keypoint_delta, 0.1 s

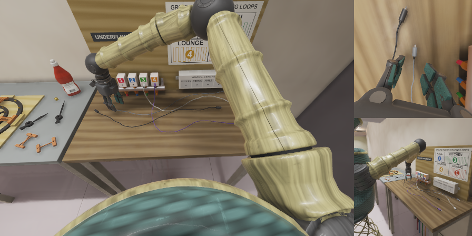R -333 536 560, 1 100 0, 44 0 90, 50. Base. Head -12 49. Camera 594, 0 76 65, 100 0 0

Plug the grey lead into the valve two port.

R490502505497500501499501500 B500500500 E501500
